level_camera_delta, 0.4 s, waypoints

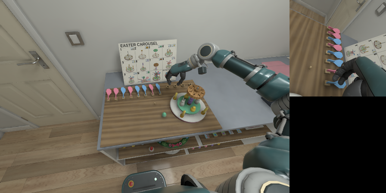R 169 439 447, 0 100 0, -96 0 28, 31, tips 15 23 124, 24 70 125, 6 70 125, -10 40 66, -21 39 60. Base. Camera 617, 0 79 62, 100 0 0

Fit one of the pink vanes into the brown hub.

R384603551501450500500t500500500i500500500m500500500r500500500l500500500 B500500500
